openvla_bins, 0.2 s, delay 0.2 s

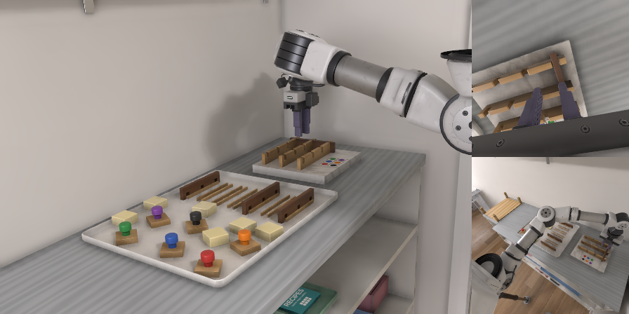R 191 -76 1423, 6 95 29, 66 -26 71, 27. Base. Camera 435, -6 -95 -29

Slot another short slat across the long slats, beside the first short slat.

119 135 105 129 154 137 63 128 128 128
